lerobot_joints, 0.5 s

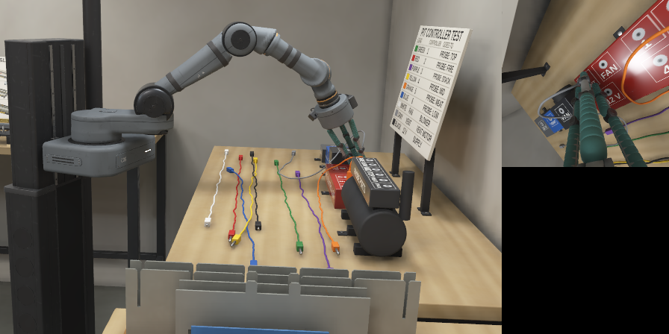R joints -23 -5 45 76 7 35 -8, 712 373 943, 38 35 -85, 32 -92 -24, 28. Torso joints 725. Base. Camera 1033 -1457 1347, -33 92 -23, 94 34 3
{"j1.pos": -23.1, "j2.pos": -4.5, "j3.pos": 44.6, "j4.pos": 75.7, "j5.pos": 6.6, "j6.pos": 35.1, "j7.pos": -8.5, "grip.pos": 22, "t1.pos": 725.1, "forward.pos": 0.0, "left.pos": 0.0, "turn_left.pos": 0.0}

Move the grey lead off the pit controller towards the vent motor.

{"j1.pos": -24.3, "j2.pos": -3.8, "j3.pos": 37.4, "j4.pos": 83.4, "j5.pos": 4.5, "j6.pos": 35.5, "j7.pos": -4.7, "grip.pos": 22, "t1.pos": 725.1, "forward.pos": 0.0, "left.pos": 0.0, "turn_left.pos": 0.0}
